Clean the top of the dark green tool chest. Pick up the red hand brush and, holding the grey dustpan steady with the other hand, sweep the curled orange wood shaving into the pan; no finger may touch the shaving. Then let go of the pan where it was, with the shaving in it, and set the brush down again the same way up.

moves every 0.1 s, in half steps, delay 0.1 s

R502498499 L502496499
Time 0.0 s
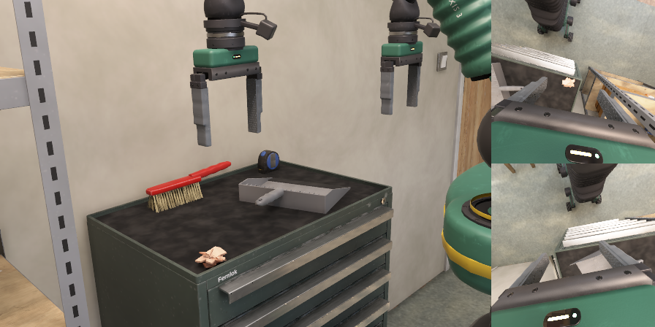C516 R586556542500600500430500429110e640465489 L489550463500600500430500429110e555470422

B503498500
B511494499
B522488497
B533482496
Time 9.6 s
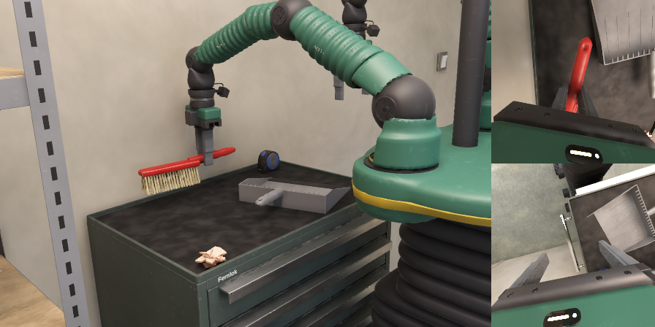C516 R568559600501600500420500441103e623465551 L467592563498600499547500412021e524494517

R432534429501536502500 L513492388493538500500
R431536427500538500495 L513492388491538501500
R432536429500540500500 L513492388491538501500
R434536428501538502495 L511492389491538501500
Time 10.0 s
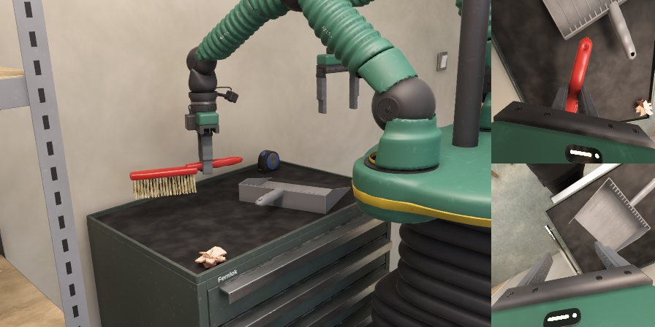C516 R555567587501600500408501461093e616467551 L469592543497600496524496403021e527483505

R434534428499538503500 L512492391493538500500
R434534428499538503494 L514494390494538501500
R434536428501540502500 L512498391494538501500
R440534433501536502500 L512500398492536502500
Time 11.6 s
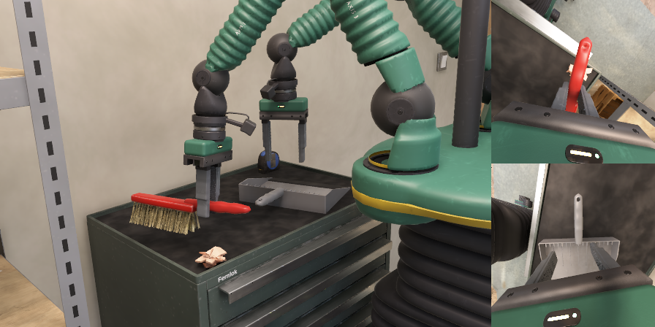C516 R518587549500600501405500530073e589483555 L474595485492599489455487412021e534470481

R470518465498522501500e461536497 L511498440497524502500
R455524448501526502497e450548495 L512504402497534502500
R459520450501522502500e459544497 L509508390497536502500
R474510469500514500500e474530499 L508506407497530502500
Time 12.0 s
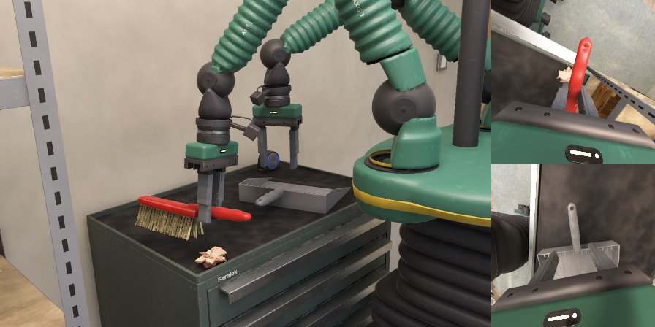C516 R512591543500600500410500543066e581491554 L476596472489599489439485422021e535469474

R491504489e489514502 L510502434496522500500
Re497504502 L508498463497514502500
hold
hold
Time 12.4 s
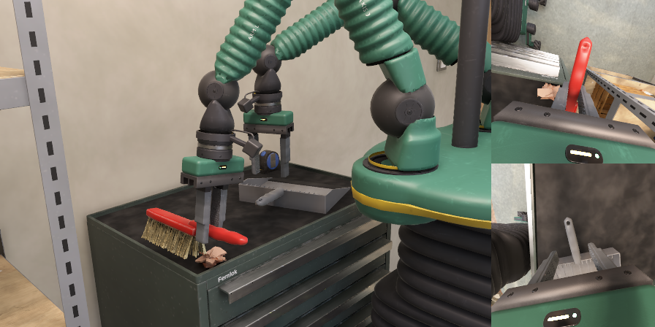C516 R509592540501600500412501547066e579492555 L476597459487599488429483432021e535469471

hold
hold
L502496499
hold
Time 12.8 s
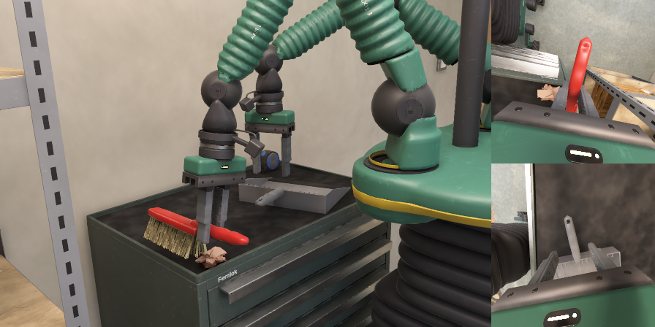C516 R509592540500600500412500547066e580492555 L477597459487598488429482432021e535469471

R504494500
R506492499
R506494499
L501496502501502502500
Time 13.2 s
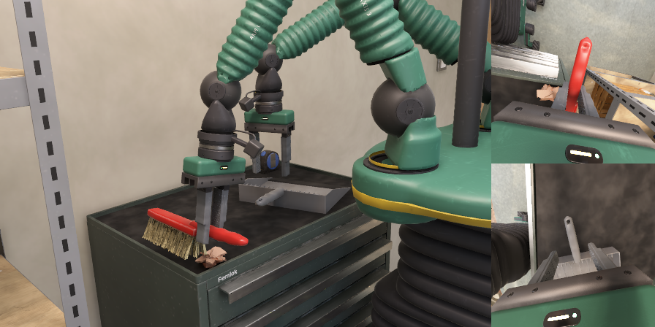C516 R509592540500600500412500547066e580492555 L477597459487598488429483432021e535469471

L501496502
hold
R503500501501502502494
R503514501
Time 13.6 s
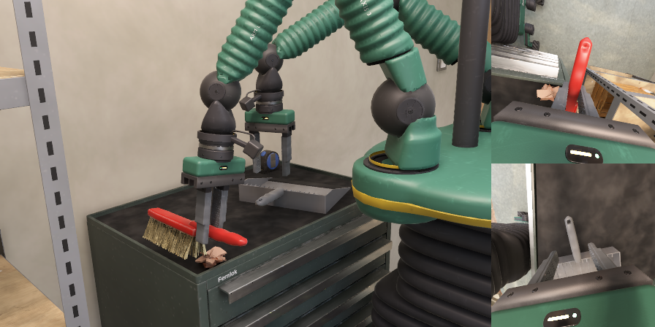C516 R509592540500600500412500547066e580492554 L476597459487598488428483433021e535469471

R502532499500500500492
R502552499
R500562500500500500497e477538512
R503560501
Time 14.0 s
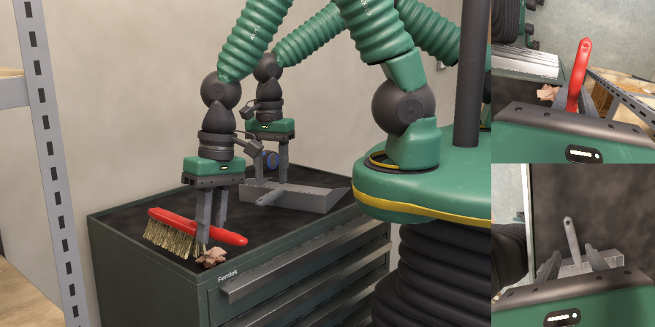C516 R509602540501600500412501547050e576497555 L476597459487598488428483433021e535469471

R503550501
R504536500
R504526500
R504512500 L504494500
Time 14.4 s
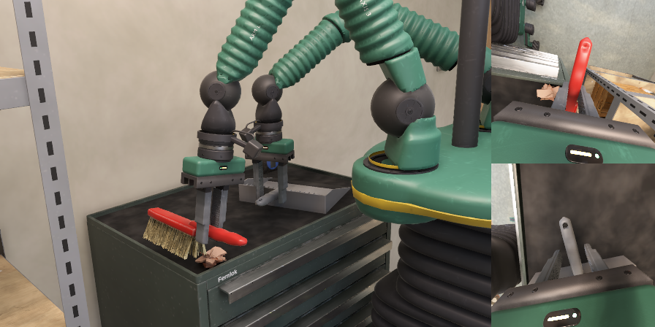C516 R509611540501600500412501548050e573501556 L476597459487598488428482433021e535469471

R504502500501500502497
R504498500501500502497
hold
hold
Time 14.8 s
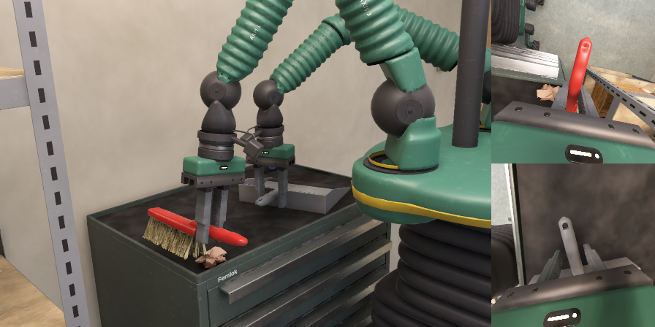C516 R509612540500600501412500548047e573501556 L476597459487598488428483433021e535469471

R503496501498500501460
R503496501498500501460
R503496501500500500467
hold
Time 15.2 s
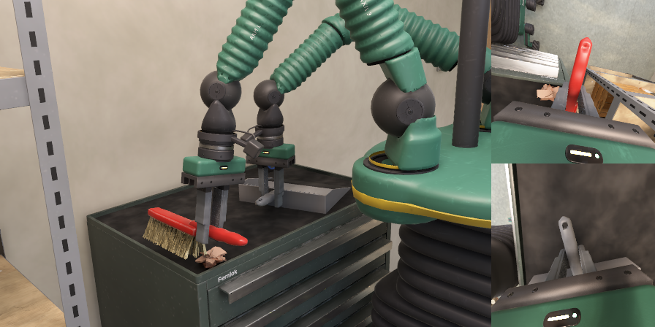C516 R509612540500600500412500548022e573501556 L476597459487598488428483433021e535469471

hold
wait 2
R507476496500496500500
R514460492500488500500
R526462485502470499500
